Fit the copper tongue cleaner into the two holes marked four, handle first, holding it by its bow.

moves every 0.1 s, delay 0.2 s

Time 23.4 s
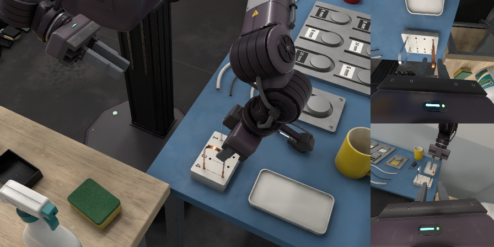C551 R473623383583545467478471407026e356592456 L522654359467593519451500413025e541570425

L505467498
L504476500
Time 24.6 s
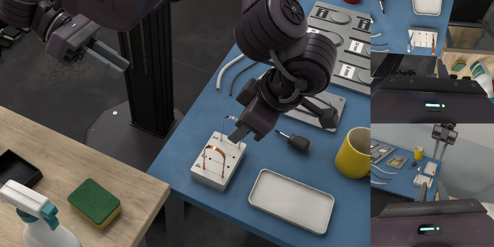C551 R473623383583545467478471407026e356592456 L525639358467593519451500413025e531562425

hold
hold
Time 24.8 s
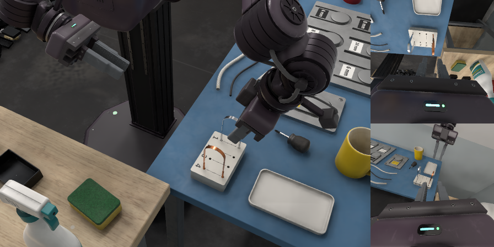C551 R473623383583545467478471407026e356592456 L525639358467593519451500413025e531562425

done
